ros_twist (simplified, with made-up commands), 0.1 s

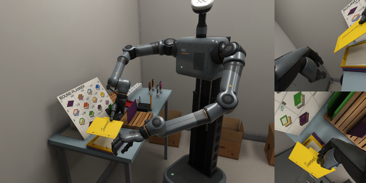R 656 -149 132, 80 47 -38, -26 -29 -92, 0, tips 16 43 122, 24 55 124, 6 54 124, -13 42 57. L 734 39 78, 42 -28 -86, -81 32 -50, 26, tips 17 -26 124, 25 -68 125, 6 -68 125, -14 -68 121. Base. Camera 1095 661 639, -58 -74 -35, -77 63 -5

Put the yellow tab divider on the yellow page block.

right_twist: {linear: {x: 0.008, y: 0.004, z: -0.134}, angular: {x: 0.40, y: -0.10, z: -0.44}}
right_gripper: {position: 0.000}
right_thumb: {thumb_x: 0.000, thumb_y: 0.000, thumb_z: 0.000}
right_index: {index_x: 0.000, index_y: -0.011, index_z: -0.008}
right_middle: {middle_x: 0.000, middle_y: 0.000, middle_z: 0.000}
right_ring: {ring_x: -0.002, ring_y: 0.018, ring_z: -0.014}
left_twist: {linear: {x: 0.000, y: 0.000, z: 0.000}, angular: {x: 0.00, y: 0.00, z: 0.00}}
left_gripper: {position: 0.025}
left_thumb: {thumb_x: 0.000, thumb_y: 0.000, thumb_z: 0.000}
left_index: {index_x: 0.000, index_y: 0.000, index_z: 0.000}
left_middle: {middle_x: 0.000, middle_y: 0.000, middle_z: 0.000}
left_ring: {ring_x: 0.000, ring_y: 0.000, ring_z: 0.000}
cmd_vel: {linear: {x: 0.000, y: 0.000}, angular: {z: 0.00}}
